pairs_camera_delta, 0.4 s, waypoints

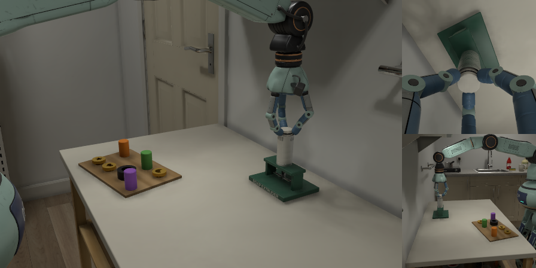R 202 -14 954, 4 94 33, -90 -11 43, 25, tips 0 -21 146, 18 10 146, -18 10 146. Base. Camera 454, -1 -95 -33

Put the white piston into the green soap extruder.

position x=-5 y=-4 z=-2 rotation rx=+0.0 ry=-0.3 rz=-0.1 grip=+12 thumb thumb_x=+0 thumb_y=-7 thumb_z=+0 index index_x=+6 index_y=+4 index_z=+1 middle middle_x=-6 middle_y=+4 middle_z=+1 | base forward=+0 left=+0 turn_left=+0.0
